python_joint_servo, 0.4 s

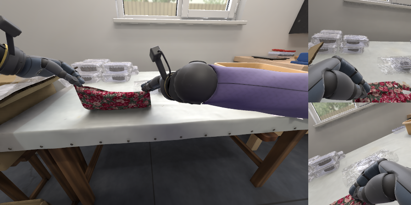R joints 64 26 -77 103 -4 -61 145, 617 -16 857, 48 74 -47, 83 -56 -1, 0, tips 18 40 106, 26 41 107, 7 41 107. L joints 60 51 -53 102 58 -44 68, 618 193 883, 10 -68 -72, -99 -14 0, 0, tips 17 -39 106, 26 -41 107, 7 -41 107. Torso joints 246. Head -6 27. Camera 263 -8 989, 88 -9 -46, -10 -100 0
right.servo_j([1.123, 0.451, -1.340, 1.795, -0.076, -1.056, 2.536])
right.gripper.move(0.000)
right.move_thumb(0.018, 0.040, 0.106)
right.move_index(0.026, 0.041, 0.107)
right.move_middle(0.007, 0.041, 0.107)
left.servo_j([1.052, 0.883, -0.927, 1.783, 1.010, -0.766, 1.194])
left.gripper.move(0.000)
left.move_thumb(0.017, -0.039, 0.106)
left.move_index(0.026, -0.041, 0.107)
left.move_middle(0.007, -0.041, 0.107)
torso.move(0.246)
head.move(-0.098, 0.480)

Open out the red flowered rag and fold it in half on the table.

right.servo_j([1.032, 0.483, -1.381, 1.844, -0.204, -1.042, 2.608])
right.move_thumb(0.022, 0.072, 0.086)
right.move_index(0.026, 0.019, 0.091)
right.move_middle(0.007, 0.028, 0.099)
left.servo_j([0.908, 0.946, -0.923, 1.895, 0.879, -0.693, 1.290])
left.move_thumb(0.019, -0.057, 0.099)
left.move_index(0.026, -0.029, 0.100)
left.move_middle(0.007, -0.034, 0.103)
